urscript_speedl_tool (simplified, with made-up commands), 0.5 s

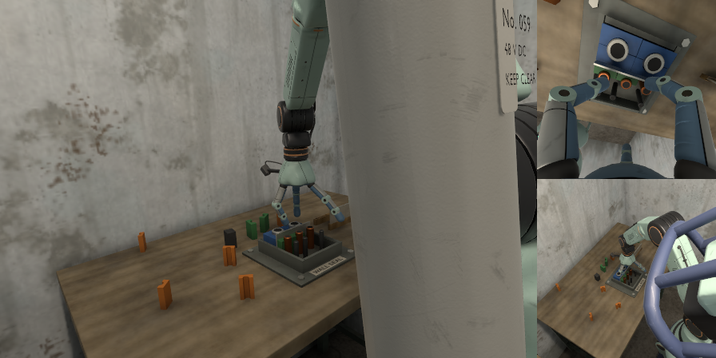R 57 291 774, -1 100 2, 88 0 48, 106, tips 0 -35 147, 31 18 147, -96 56 128. Base. Camera 397, -1 24 97, 100 6 0

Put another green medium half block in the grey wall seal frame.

speedl(in_tool([0.066, -0.021, -0.001, 0.01, -0.01, -1.87]), a=5)
rq_move(66)
set_thumb([0.000, 0.000, 0.000])
set_index([0.000, 0.000, 0.000])
set_middle([0.000, 0.000, 0.000])
set_base([0.000, 0.000, 0.000])
